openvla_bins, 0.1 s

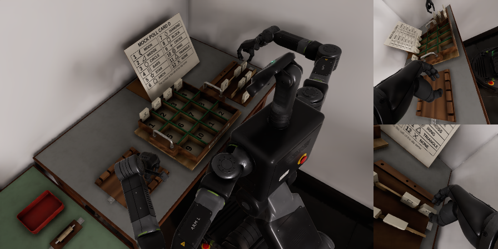R 319 -360 1681, -1 63 77, -80 -47 38, 27, tips 15 26 124, 24 68 126, 6 68 125, -10 40 66, -21 39 59. L -129 183 1126, -1 64 77, -28 74 -61, 30, tips 15 -25 124, 24 -70 125, 7 -69 125, -10 -41 66, -22 -39 60. Base. Camera 1150, 1 -64 -77

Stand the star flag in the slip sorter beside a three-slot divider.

127 133 133 127 129 128 63 128 131 128 128 126 128 128 126 128 128 128 128 128 128 128 128 128 128 128 128 128 80 128 128 128 128 128 128 128 128 128 128 128 128 128 128 128 128 128 128
